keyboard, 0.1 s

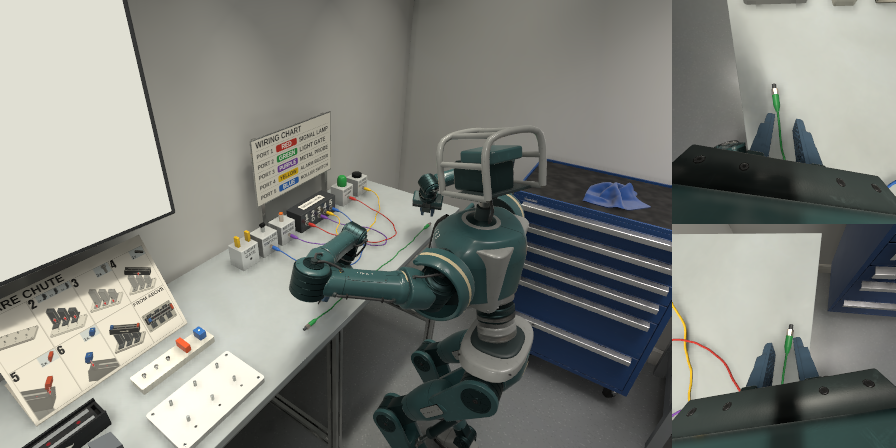R 369 832 1472, 17 85 50, 95 0 -31, 27. L -40 828 966, -45 85 -27, -53 0 85, 27. Base. Camera 1774, 0 52 86, 100 0 0

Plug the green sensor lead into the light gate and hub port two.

B -3 7 0.0
